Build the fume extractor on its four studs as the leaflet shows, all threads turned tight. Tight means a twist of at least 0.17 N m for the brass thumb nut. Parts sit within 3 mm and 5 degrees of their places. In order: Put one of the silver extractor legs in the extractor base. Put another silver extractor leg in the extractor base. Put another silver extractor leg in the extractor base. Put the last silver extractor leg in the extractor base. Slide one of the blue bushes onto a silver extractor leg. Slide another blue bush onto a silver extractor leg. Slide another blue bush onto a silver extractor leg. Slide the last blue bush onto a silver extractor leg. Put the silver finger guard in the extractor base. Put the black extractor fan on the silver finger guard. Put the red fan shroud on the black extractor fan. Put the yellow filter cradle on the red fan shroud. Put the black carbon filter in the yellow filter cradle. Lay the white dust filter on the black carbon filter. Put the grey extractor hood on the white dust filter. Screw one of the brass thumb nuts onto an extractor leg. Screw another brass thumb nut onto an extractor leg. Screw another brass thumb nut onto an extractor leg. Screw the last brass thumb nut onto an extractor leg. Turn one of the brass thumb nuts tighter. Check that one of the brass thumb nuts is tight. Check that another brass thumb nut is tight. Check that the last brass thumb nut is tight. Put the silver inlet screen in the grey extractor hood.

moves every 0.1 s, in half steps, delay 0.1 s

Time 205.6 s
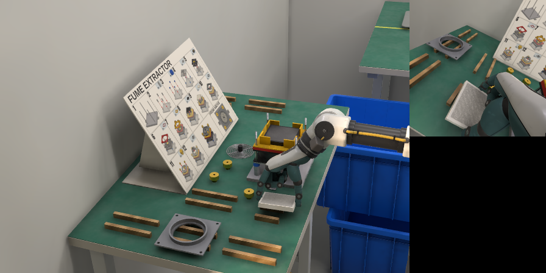C530 R533713540489595472404497528055t515499625i515593626m506543568r490540560l479540554e630659505

R500478498m500500497r500501497l500501498
R500486498
hold
Rm500501498r499501499l500501499
hold
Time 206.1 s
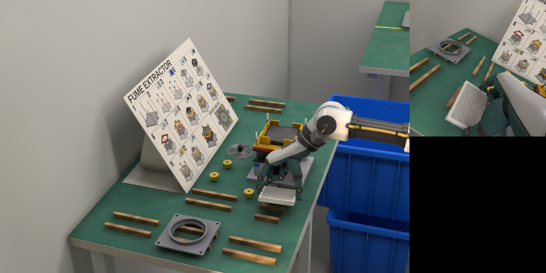C530 R533710540489595472404497528055t515499625i515593626m506544563r490542557l478541551e631659506

hold
Rt501516501r500502499
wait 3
R499478504502500500500
R500454510504502499500
R499428516506504497500
R501412520508504497500
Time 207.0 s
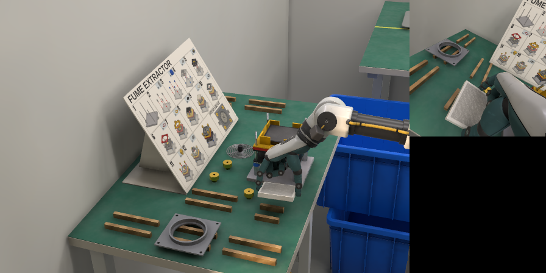C530 R533704541489596474404497529055t515499625i515593626m506544563r490543556l478542551e632656510

R501400526508504497500
R502400532510504496500
R503402542510506496500
R507410552511506494500
R510432569513506494500
